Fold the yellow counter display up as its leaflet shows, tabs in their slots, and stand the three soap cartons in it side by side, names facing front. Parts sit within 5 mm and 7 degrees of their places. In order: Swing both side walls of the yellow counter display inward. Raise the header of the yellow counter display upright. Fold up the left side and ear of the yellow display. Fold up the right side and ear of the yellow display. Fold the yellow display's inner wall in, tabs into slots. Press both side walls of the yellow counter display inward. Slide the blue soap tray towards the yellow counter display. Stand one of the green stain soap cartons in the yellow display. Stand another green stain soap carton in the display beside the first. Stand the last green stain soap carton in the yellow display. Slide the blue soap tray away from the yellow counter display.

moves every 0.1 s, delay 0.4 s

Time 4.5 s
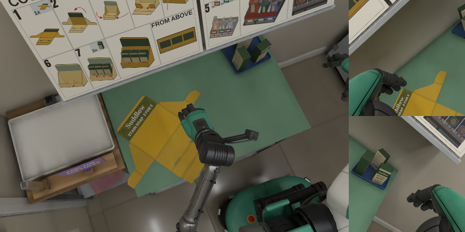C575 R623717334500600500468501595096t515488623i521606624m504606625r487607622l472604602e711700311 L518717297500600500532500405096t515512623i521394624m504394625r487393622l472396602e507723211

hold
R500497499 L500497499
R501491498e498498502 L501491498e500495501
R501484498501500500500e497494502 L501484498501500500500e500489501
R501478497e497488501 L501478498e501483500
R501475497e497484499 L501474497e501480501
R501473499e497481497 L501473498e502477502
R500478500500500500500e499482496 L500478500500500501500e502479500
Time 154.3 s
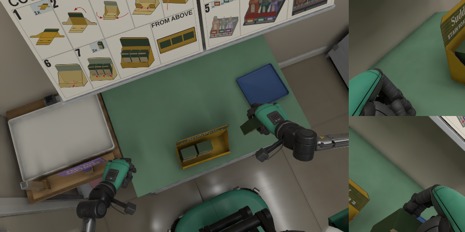C575 R561730302497600508460491591029t515523624i524567625m507567626r490543556l478542551e658688284 L464754269528596509484514402000t521456580i518453624m506456574r490460566l477461560e445694160

hold
hold
R501499500
R500501501
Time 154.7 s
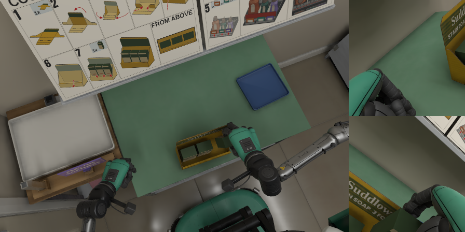C575 R541733290492597524468475591029t515523624i524567625m507567626r490543556l478542551e629691295 L464754269528596509484514402000t521456580i518453624m506456574r490460566l477461560e446694160

R502504502499500498500
R504514502
R503528501
R501539500e500515499
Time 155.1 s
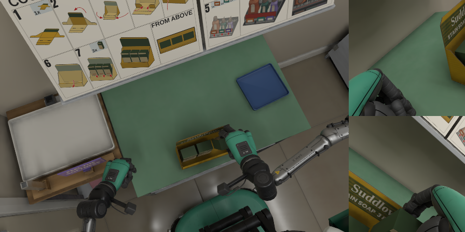C575 R540734289491596526469473591029t515523624i524567625m507567626r490543556l478542551e627691295 L464754269528596509484514402000t521456580i518453624m506456574r490460566l477461560e446694160

R500542500
R500539500
R500533499
R500525499
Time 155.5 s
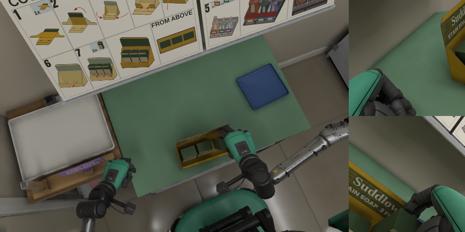C575 R541740290493597525469474591029t515523624i524567625m507567626r490543556l478542551e628694295 L464754269528596509484514402000t521456580i518453624m506456574r490460566l477461560e445694160

R501517499
R500511500e498502500
R500506500
R500502500
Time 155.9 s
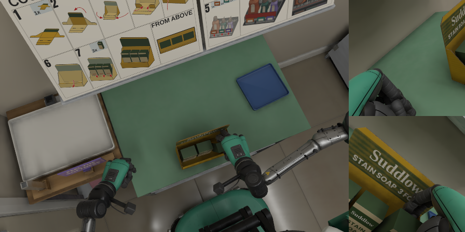C575 R541756290493597525469474591029t515523624i524567625m507567626r490543556l478542551e628701294 L464754269528596509484514402000t521456580i518453624m506456574r490460566l477461560e446694160

hold
hold
R501501500t501508499i500497500m500496499
Rt500499500i500499500m500499500
